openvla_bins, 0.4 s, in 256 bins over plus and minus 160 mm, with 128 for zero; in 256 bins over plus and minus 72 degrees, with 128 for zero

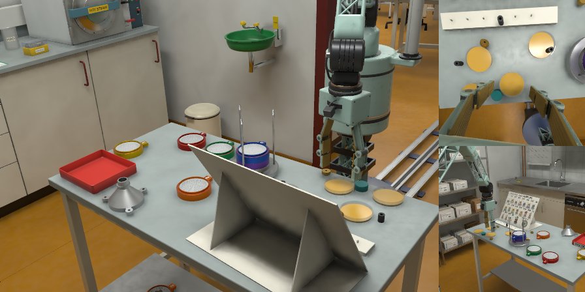R 358 63 1383, 6 89 44, -59 -33 74, 106. Base. Camera 756, -6 -90 -44

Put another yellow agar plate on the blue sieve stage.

128 134 131 128 128 128 153 128 128 128
